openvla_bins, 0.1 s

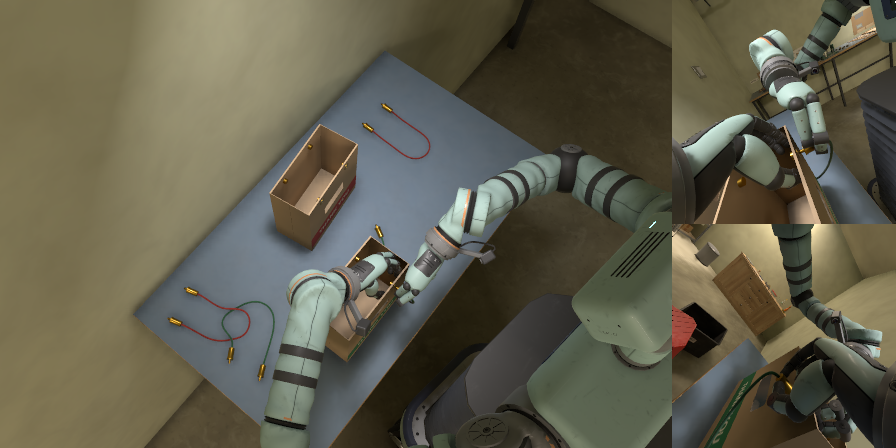R 122 133 1191, -35 54 77, -57 52 -63, 2, tips 15 27 90, 15 47 91, 5 38 53. L 94 107 1190, 39 38 84, -52 85 -14, 32, tips 12 -17 105, 18 -62 105, 4 -62 105. Base. Camera 1310, 0 -39 -92

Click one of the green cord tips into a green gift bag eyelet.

127 127 128 128 128 128 0 128 128 128 128 128 128 128 128 128 128 128 128 128 128 128 103 128 128 128 128 128 128 128 128 128 128 128 128
